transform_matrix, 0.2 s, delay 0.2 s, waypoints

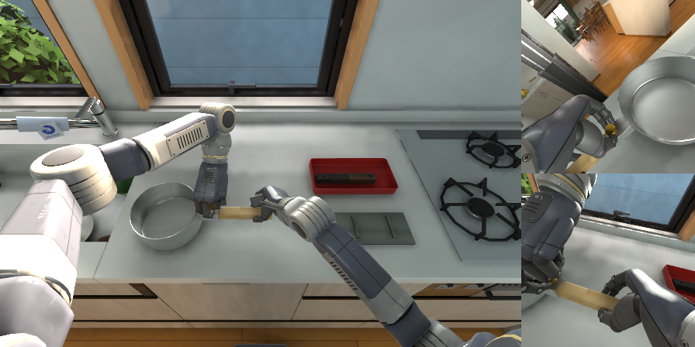R 478 12 62, 2 48 -87, 100 -3 1, 23, tips 15 28 124, 25 66 125, 7 66 125, -10 43 56, -22 42 51. L 479 135 90, 0 0 -100, 98 -17 0, 16, tips 15 -31 124, 23 -62 125, 5 -61 125, -10 -43 56, -22 -42 50. Base. Camera 111 0 671, 64 0 -77, 0 -100 0
right matrix: 0.025 0.999 0.022 0.478 0.875 -0.032 0.484 0.012 0.484 0.007 -0.875 0.062; gripper: 0.023; thumb: 0.015 0.028 0.124; index: 0.025 0.066 0.125; middle: 0.007 0.066 0.125; ring: -0.010 0.043 0.056; little: -0.022 0.042 0.051
left matrix: 0.174 0.985 -0.002 0.479 0.985 -0.174 0.001 0.135 0.000 -0.002 -1.000 0.090; gripper: 0.016; thumb: 0.015 -0.031 0.124; index: 0.023 -0.062 0.125; middle: 0.005 -0.061 0.125; ring: -0.010 -0.043 0.056; little: -0.022 -0.042 0.050
base: 0.000 0.000 0.000

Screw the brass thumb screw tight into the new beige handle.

right matrix: 0.016 1.000 0.017 0.478 0.871 -0.023 0.492 0.012 0.492 0.007 -0.871 0.062; gripper: 0.008; thumb: 0.016 0.049 0.117; index: 0.023 0.057 0.122; middle: 0.006 0.054 0.120; little: -0.021 0.042 0.051
left matrix: -0.337 0.941 0.004 0.479 0.941 0.337 0.002 0.135 0.000 0.004 -1.000 0.090; gripper: 0.022; thumb: 0.015 -0.027 0.124; index: 0.023 -0.066 0.125; middle: 0.005 -0.065 0.126; little: -0.021 -0.041 0.051
